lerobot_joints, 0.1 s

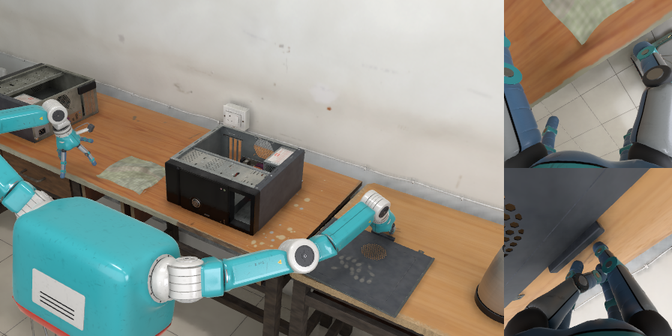R joints 80 55 -10 31 50 -70 -16, 737 -580 24, 62 -4 -78, 78 -4 62, 0, tips 0 21 112, 18 0 131, 0 24 130, -18 0 130. L joints 50 126 -29 117 -57 72 -59, 400 451 93, 24 -8 -97, 17 -98 12, 124, tips 0 69 123, 96 0 108, 0 -69 123, -90 0 114. Torso joints 176. Camera -761 -968 1137, 73 44 -52, 53 -85 3
{"right_j1.pos": 80.5, "right_j2.pos": 54.8, "right_j3.pos": -10.4, "right_j4.pos": 30.9, "right_j5.pos": 49.8, "right_j6.pos": -70.1, "right_j7.pos": -16.4, "right_grip.pos": 0, "right_thumb_x.pos": 0.0, "right_thumb_y.pos": 20.5, "right_thumb_z.pos": 112.1, "right_index_x.pos": 17.7, "right_index_y.pos": 0.0, "right_index_z.pos": 130.8, "right_middle_x.pos": 0.0, "right_middle_y.pos": 23.7, "right_middle_z.pos": 130.0, "right_ring_x.pos": -17.7, "right_ring_y.pos": 0.0, "right_ring_z.pos": 130.4, "left_j1.pos": 50.3, "left_j2.pos": 126.4, "left_j3.pos": -29.2, "left_j4.pos": 116.9, "left_j5.pos": -56.9, "left_j6.pos": 71.6, "left_j7.pos": -59.1, "left_grip.pos": 99, "left_thumb_x.pos": 0.0, "left_thumb_y.pos": 69.2, "left_thumb_z.pos": 123.1, "left_index_x.pos": 96.2, "left_index_y.pos": 0.0, "left_index_z.pos": 108.4, "left_middle_x.pos": 0.0, "left_middle_y.pos": -68.6, "left_middle_z.pos": 122.9, "left_ring_x.pos": -90.0, "left_ring_y.pos": 0.0, "left_ring_z.pos": 113.8, "t1.pos": 175.9}

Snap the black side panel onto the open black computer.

{"right_j1.pos": 80.2, "right_j2.pos": 54.9, "right_j3.pos": -10.4, "right_j4.pos": 31.3, "right_j5.pos": 49.8, "right_j6.pos": -70.2, "right_j7.pos": -16.1, "right_grip.pos": 0, "right_thumb_x.pos": 0.0, "right_thumb_y.pos": 22.7, "right_thumb_z.pos": 110.6, "right_index_x.pos": 18.4, "right_index_y.pos": 0.0, "right_index_z.pos": 130.9, "right_middle_x.pos": 0.0, "right_middle_y.pos": 20.2, "right_middle_z.pos": 129.1, "right_ring_x.pos": -18.0, "right_ring_y.pos": 0.0, "right_ring_z.pos": 130.7, "left_j1.pos": 50.3, "left_j2.pos": 126.3, "left_j3.pos": -29.2, "left_j4.pos": 116.9, "left_j5.pos": -57.0, "left_j6.pos": 71.6, "left_j7.pos": -59.1, "left_grip.pos": 98, "left_thumb_x.pos": 0.0, "left_thumb_y.pos": 68.6, "left_thumb_z.pos": 122.6, "left_index_x.pos": 96.3, "left_index_y.pos": 0.0, "left_index_z.pos": 108.3, "left_middle_x.pos": 0.0, "left_middle_y.pos": -68.0, "left_middle_z.pos": 123.0, "left_ring_x.pos": -94.1, "left_ring_y.pos": 0.0, "left_ring_z.pos": 110.1, "t1.pos": 176.0}
